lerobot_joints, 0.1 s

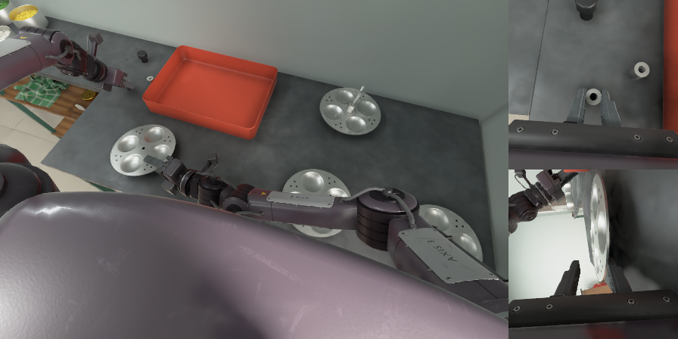R joints 47 -8 -111 76 17 -11 -37, 293 376 807, 18 96 -22, -4 -22 -97, 39. L joints 68 74 -93 56 -36 14 -99, 546 641 781, 50 1 -86, 2 -100 0, 20. Torso joints 676. Base. Camera 112 24 1366, 41 14 -90, 33 -94 0
{"right_j1.pos": 46.6, "right_j2.pos": -8.2, "right_j3.pos": -110.7, "right_j4.pos": 75.7, "right_j5.pos": 16.9, "right_j6.pos": -10.8, "right_j7.pos": -37.1, "right_grip.pos": 35, "left_j1.pos": 68.2, "left_j2.pos": 74.0, "left_j3.pos": -93.2, "left_j4.pos": 55.8, "left_j5.pos": -36.1, "left_j6.pos": 14.5, "left_j7.pos": -98.8, "left_grip.pos": 18, "t1.pos": 676.5, "forward.pos": 0.0, "left.pos": 0.0, "turn_left.pos": 0.0}

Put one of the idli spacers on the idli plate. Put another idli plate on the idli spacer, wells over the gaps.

{"right_j1.pos": 47.3, "right_j2.pos": -8.3, "right_j3.pos": -110.2, "right_j4.pos": 76.3, "right_j5.pos": 15.0, "right_j6.pos": -12.5, "right_j7.pos": -36.7, "right_grip.pos": 0, "left_j1.pos": 69.5, "left_j2.pos": 74.8, "left_j3.pos": -93.0, "left_j4.pos": 56.8, "left_j5.pos": -37.7, "left_j6.pos": 13.9, "left_j7.pos": -99.2, "left_grip.pos": 0, "t1.pos": 676.5, "forward.pos": 0.1, "left.pos": -0.2, "turn_left.pos": 0.0}
